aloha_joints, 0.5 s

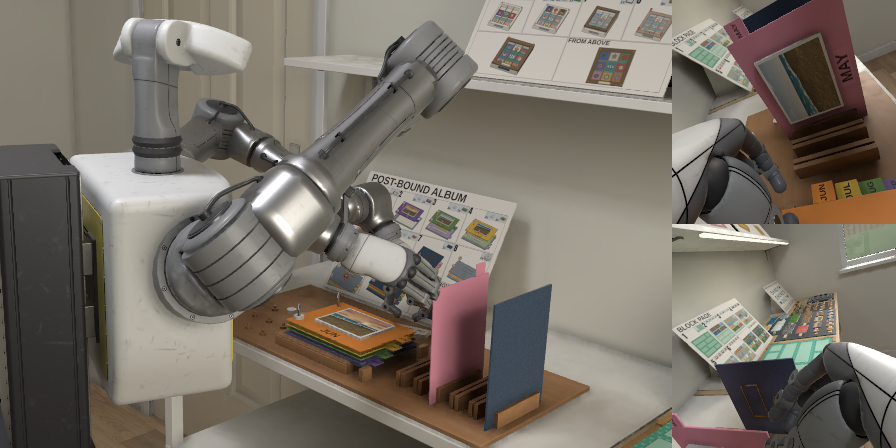R joints 127 13 -105 115 -102 97 33, 496 30 225, 74 20 -64, 29 -95 5, 12, tips 16 36 135, 25 65 135, 7 65 135, -12 66 131. L joints 74 77 -88 121 88 -31 9, 579 225 90, -9 -9 -99, -61 79 -1, 11, tips 17 -32 123, 18 -70 124, 7 -47 80, -11 -44 71. Torso joints 672. Base. Camera -233 -1168 697, 41 87 -26, 91 -42 3
[1.294, 1.345, -1.529, 2.115, 1.531, -0.544, 0.152, 0.10, 0.017, -0.032, 0.123, 0.018, -0.070, 0.124, 0.007, -0.047, 0.080, -0.011, -0.044, 0.071, 2.217, 0.233, -1.825, 2.003, -1.784, 1.700, 0.569, 0.12, 0.016, 0.036, 0.135, 0.025, 0.065, 0.135, 0.007, 0.065, 0.135, -0.012, 0.066, 0.131, 0.672, 0.000, 0.000, 0.000]

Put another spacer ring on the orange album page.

[1.367, 1.015, -1.508, 1.757, 1.683, -0.619, -0.099, 0.10, 0.016, -0.032, 0.123, 0.018, -0.069, 0.124, 0.006, -0.047, 0.080, -0.011, -0.044, 0.071, 2.222, 0.236, -1.822, 2.004, -1.781, 1.701, 0.566, 0.12, 0.016, 0.036, 0.135, 0.025, 0.065, 0.135, 0.006, 0.065, 0.135, -0.012, 0.066, 0.131, 0.669, 0.000, 0.000, 0.000]
